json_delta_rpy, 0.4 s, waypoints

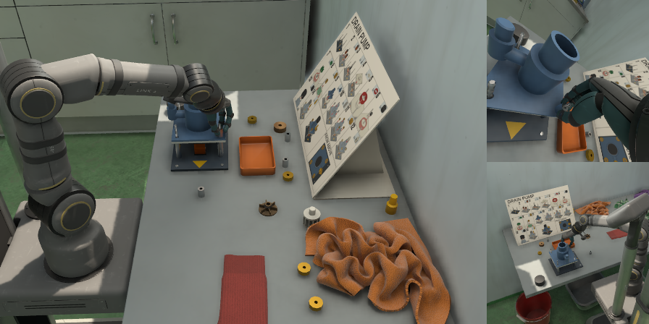R 373 248 91, 0 0 -100, 49 87 0, 10, tips 13 28 104, 18 52 105, 3 50 104. Base. Camera 410 -754 809, 1 77 -63, 100 -3 -1

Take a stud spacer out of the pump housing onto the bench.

{"arm": {"position": {"x": -0.1, "y": -0.3, "z": 6.0}, "grip": 0.00, "thumb": {"thumb_x": -0.1, "thumb_y": 3.8, "thumb_z": -0.8}, "index": {"index_x": 0.0, "index_y": -3.9, "index_z": -0.8}, "middle": {"middle_x": 0.0, "middle_y": -0.5, "middle_z": 0.0}}}
